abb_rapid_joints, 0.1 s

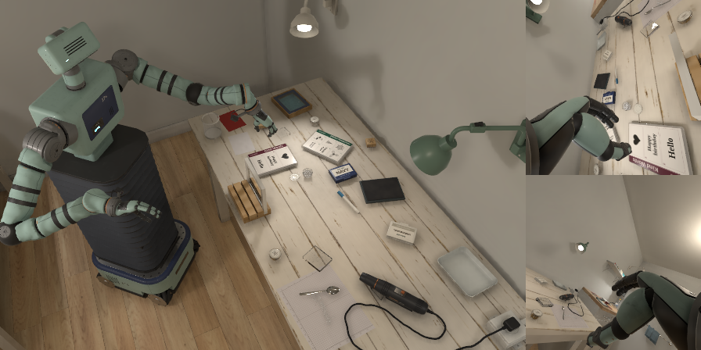R joints -4 58 -6 138 0 -47 86, 460 -296 272, 76 13 -64, 65 -6 76, 73, tips 13 -3 104, 18 82 105, 3 82 106. L joints 64 23 -11 67 56 -119 51, 645 234 239, -18 21 -96, -98 0 18, 36, tips 13 -15 105, 18 -64 105, 4 -64 105. Torso joints 270. Base. Camera 1197 -999 1462, -28 61 -74, 93 36 -6
T_ROB_R: MoveAbsJ [-3.9,58.2,-5.5,137.7,0.0,-47.3,86.0], vmax, fine, tool0;
T_ROB_R: g_MoveTo 72.7;
T_ROB_R: Set_thumb [12.8,-3.3,104.2];
T_ROB_R: Set_index [17.8,81.9,105.2];
T_ROB_R: Set_middle [3.3,81.9,105.6];
T_ROB_L: MoveAbsJ [63.9,22.7,-11.4,67.0,55.5,-118.8,51.1], vmax, fine, tool0;
T_ROB_L: g_MoveTo 36.4;
T_ROB_L: Set_thumb [12.5,-15.0,104.6];
T_ROB_L: Set_index [18.0,-64.0,105.2];
T_ROB_L: Set_middle [3.8,-64.0,105.3];
Set_torso [269.6];
Set_base [0.0,0.0,0.0];

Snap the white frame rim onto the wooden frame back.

T_ROB_R: g_MoveTo 73.1;
T_ROB_R: Set_thumb [12.0,-3.3,104.9];
T_ROB_R: Set_index [17.8,81.9,105.1];
T_ROB_R: Set_middle [3.3,82.1,105.6];
T_ROB_L: MoveAbsJ [64.9,19.0,-12.1,65.9,51.1,-119.6,61.3], vmax, fine, tool0;
T_ROB_L: g_MoveTo 36.8;
T_ROB_L: Set_thumb [12.7,-14.5,104.6];
T_ROB_L: Set_index [17.9,-63.5,105.2];
T_ROB_L: Set_middle [3.8,-63.5,105.3];
Set_base [-0.2,-0.1,0.0];
